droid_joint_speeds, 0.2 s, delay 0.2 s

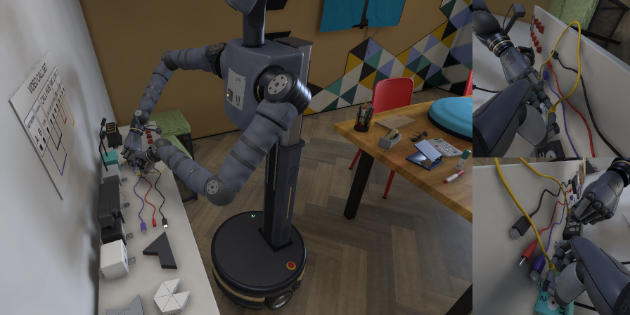R joints 70 68 -110 98 -28 10 42, 524 -291 21, 63 -2 -77, 2 100 0, 1, tips 18 35 106, 18 57 108, 7 45 63, -10 42 57, -22 42 51. L joints 44 9 -77 91 26 -47 -25, 492 -152 37, 59 -5 -80, 8 100 0, 1, tips 17 -35 107, 18 -58 108, 6 -45 63, -10 -43 56, -22 -42 51. Torso joints 726. Base. Camera 523 799 710, -37 -74 -57, -89 46 -2

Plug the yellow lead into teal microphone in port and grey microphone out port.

[-0.26, 0.03, 0.28, 0.01, 0.02, -0.04, -0.12, 1.00, 0.000, 0.000, 0.000, 0.000, 0.000, 0.000, 0.000, 0.000, 0.000, 0.000, 0.000, 0.000, 0.000, 0.000, 0.000, 0.00, 0.00, 0.00, 0.01, -0.01, -0.01, 0.01, 1.00, 0.000, 0.000, 0.000, 0.000, 0.000, 0.000, 0.000, 0.000, 0.000, 0.000, 0.000, 0.000, 0.000, 0.000, 0.000, 0.000, 0.000, 0.000, 0.00]
